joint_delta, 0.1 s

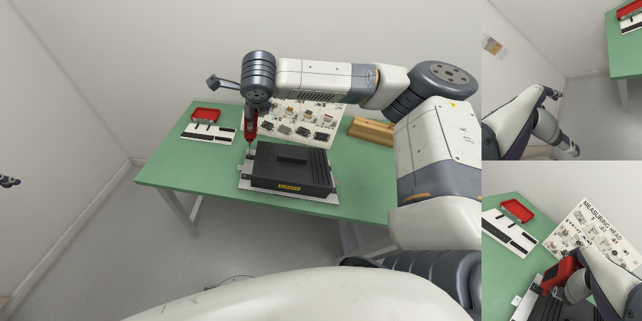R joints 101 40 -90 114 63 -96 94, 552 -153 181, 2 0 -100, 92 -38 2, 36, tips 16 21 124, 24 70 125, 7 73 126, -11 43 56, -22 41 51. L joints 128 105 -104 128 75 -84 35, 394 456 188, 0 1 -100, -98 -20 0, 96, tips 15 12 123, 23 -106 124, 7 -106 126, -10 -41 66, -22 -39 59. Torso joints 619. Base. Head -13 49. Camera 125 -17 507, 64 -15 -75, -23 -97 0

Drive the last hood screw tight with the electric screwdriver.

R495499495499500495509485t514541483i497478493m498476491r500500500l501500500 L500498500499500500501500t500500500i500500500m500500500r500500500l500500500 B500500500
